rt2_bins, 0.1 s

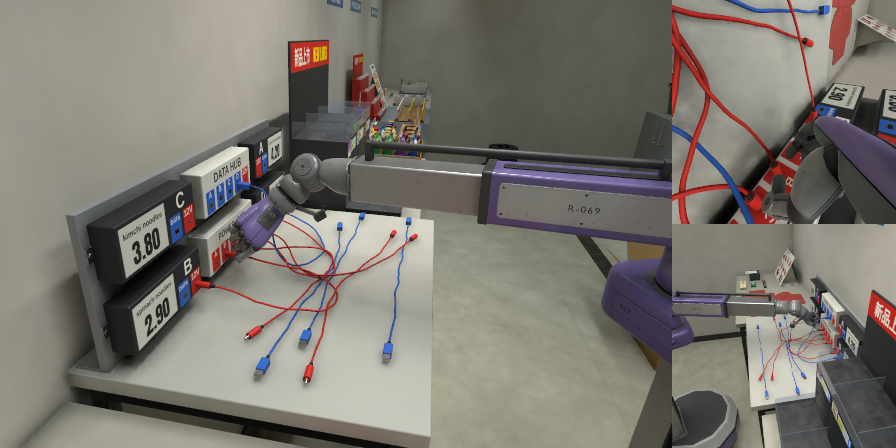R 777 -425 915, 55 -55 -63, 48 82 -30, 8, tips 19 27 105, 18 67 104, 7 33 77, -8 29 70, -17 31 59. Base. Camera 758 488 1354, -19 -90 -39, -98 20 2

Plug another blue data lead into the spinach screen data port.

0 118 132 130 134 134 117 231 128 128 128 128 128 128 128 129 128 128 129 133 128 129 130 128 128 128
